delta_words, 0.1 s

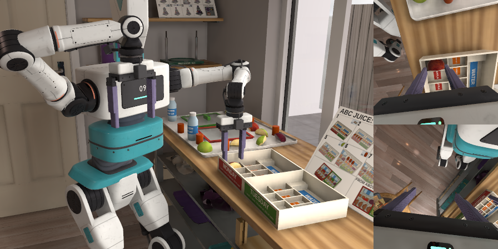R -154 296 1035, 0 100 0, 66 0 75, 128. L 179 530 1315, 1 100 0, 94 0 34, 58. Base. Camera 1394, 0 29 96, 100 0 0

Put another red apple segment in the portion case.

R right 0 L right 1 up 22 away 5 ccw 2 B500500500
